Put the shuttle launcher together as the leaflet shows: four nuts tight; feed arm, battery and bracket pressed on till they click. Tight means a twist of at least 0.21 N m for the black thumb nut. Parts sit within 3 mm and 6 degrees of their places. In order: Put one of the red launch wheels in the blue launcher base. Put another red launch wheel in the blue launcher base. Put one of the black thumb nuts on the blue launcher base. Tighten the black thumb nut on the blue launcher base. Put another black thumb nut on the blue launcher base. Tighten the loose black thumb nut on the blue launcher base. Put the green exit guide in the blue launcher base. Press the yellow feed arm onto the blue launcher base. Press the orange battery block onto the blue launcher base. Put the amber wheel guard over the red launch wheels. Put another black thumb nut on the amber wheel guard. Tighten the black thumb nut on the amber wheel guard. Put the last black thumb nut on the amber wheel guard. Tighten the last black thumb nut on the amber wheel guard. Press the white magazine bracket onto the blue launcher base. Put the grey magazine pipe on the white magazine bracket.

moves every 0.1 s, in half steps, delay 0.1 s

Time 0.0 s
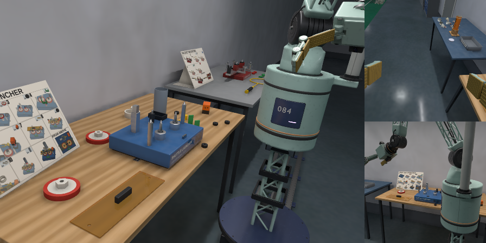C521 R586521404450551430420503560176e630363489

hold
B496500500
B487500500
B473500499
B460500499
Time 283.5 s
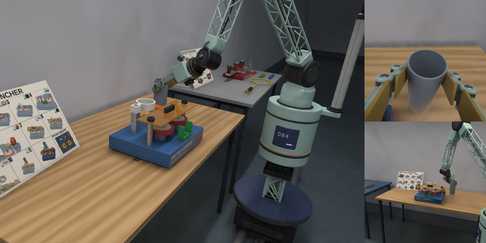C521 R480591617438557553565500576070e573436592

R486388435499492502500
R484396420501492503500
R481406408501490503500
R479420395501488503500
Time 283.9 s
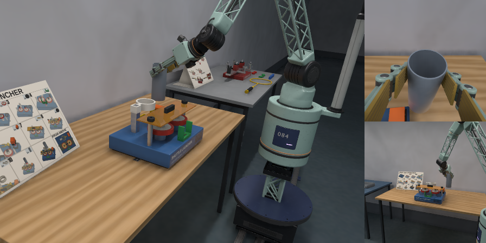C521 R477568602435558549560499580070e590424595

R477432385501486503500
R474448377501484503500
R476460374501482503500
R476478378498482504500
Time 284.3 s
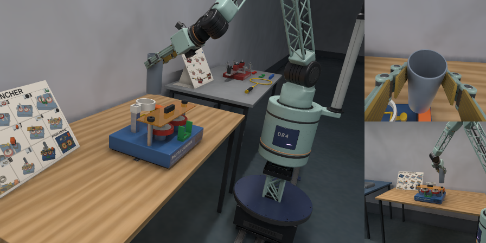C521 R473555578431558544553499585070e597421589

R478492388498484504500
R481504412499488502500
R488510436499490502500
R492512462
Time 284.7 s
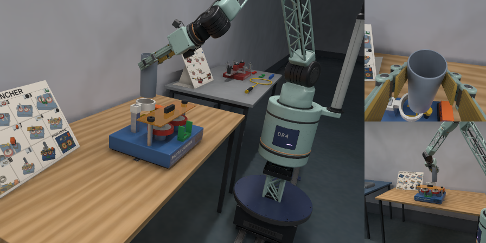C521 R469554557428558539546498589070e597425580

R494512481498494504500
hold
hold
R501502503499500497500
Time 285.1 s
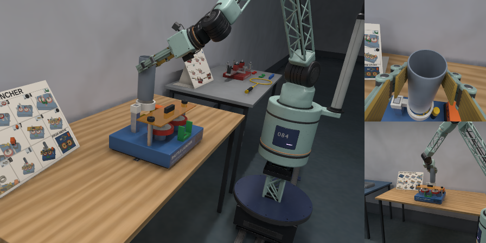C521 R468556553426557536543500590070e596426578

hold
R500500500
hold
R500504500
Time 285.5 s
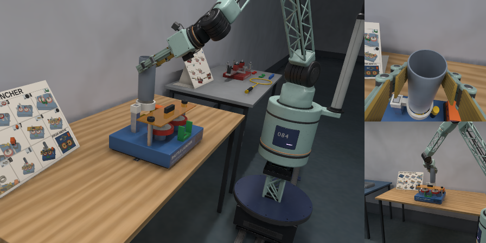C521 R468556553427558536544500590070e596426578

R502510501
R502512501
R502512501
R502512501
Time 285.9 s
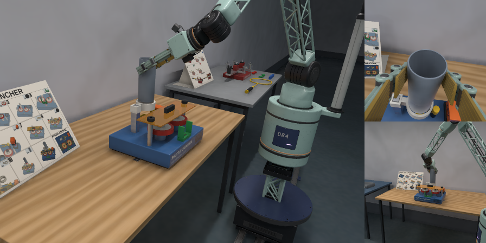C521 R468558553426557536544500590070e596427577

R500512500
R500510500
R500512500
R500512500
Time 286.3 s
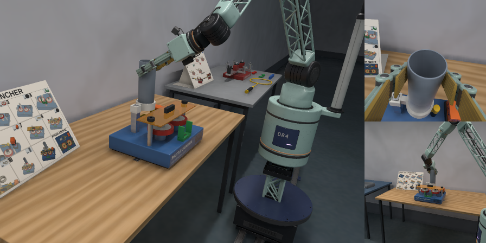C521 R468560553426557536544500590070e594428577

R500512500
R500510500
R500510500
R500510500
